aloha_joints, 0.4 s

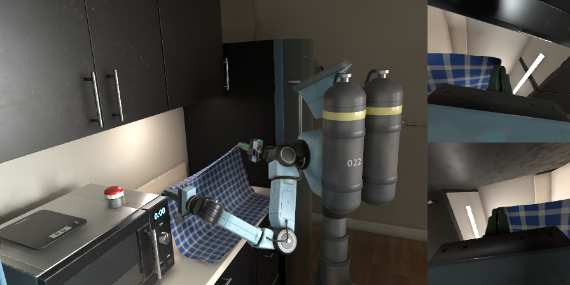R joints 56 -10 -76 90 -35 -59 -14, 485 236 1188, 86 49 15, 13 9 -99, 2. L joints -29 12 100 114 -80 50 43, 68 705 1168, 82 56 13, -12 -6 99, 2. Torso joints 352. Camera -1141 861 1678, 93 -27 -26, -30 -95 -7
[-0.507, 0.217, 1.744, 1.993, -1.397, 0.874, 0.751, 0.02, 0.984, -0.172, -1.322, 1.576, -0.606, -1.036, -0.253, 0.02, 0.352]

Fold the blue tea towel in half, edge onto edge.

[-0.510, 0.220, 1.746, 1.996, -1.399, 0.871, 0.758, 0.00, 0.989, -0.174, -1.316, 1.580, -0.598, -1.040, -0.261, 0.00, 0.352]
